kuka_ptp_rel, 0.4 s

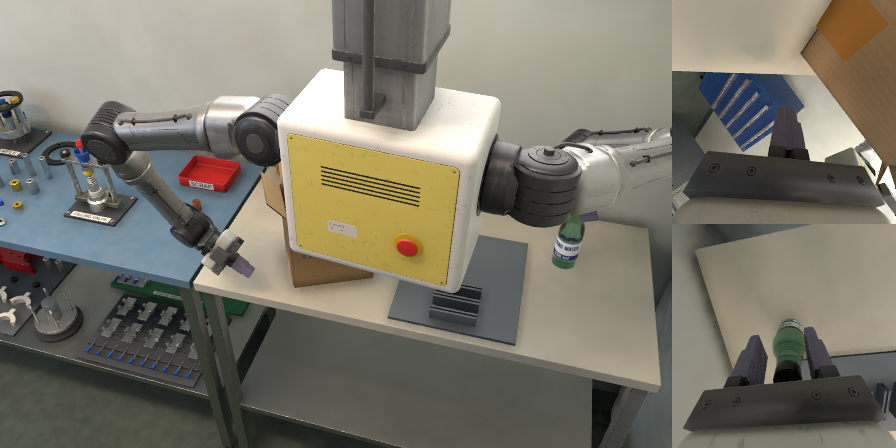R joints 82 46 -117 94 66 -74 142, 518 -342 1044, 4 -35 -94, -99 -12 0, 48. L joints -6 81 -69 98 -16 43 148, 128 390 940, -1 -85 -53, 57 -44 69, 0. Torso joints 572. Base. Camera -794 -253 2039, 69 30 -66, 38 -92 -3

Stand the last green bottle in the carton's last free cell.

R: PTP_REL {A1 -0.91, A2 4.24, A3 3.82, A4 -0.06, A5 9.08, A6 8.18, A7 -19.04}
L: GRIP(0.2)
